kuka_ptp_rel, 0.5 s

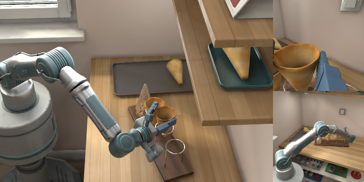R joints 60 52 72 86 79 71, 594 -494 193, 91 39 -17, 35 -91 -23, 81. Torso joints 125. Base. Camera 149 -1480 1291, 22 72 -66, 96 -29 0

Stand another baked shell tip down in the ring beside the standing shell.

PTP_REL {A1 0.13, A2 2.04, A3 0.18, A4 0.34, A5 -0.06, A6 -2.24}
GRIP(80.3)
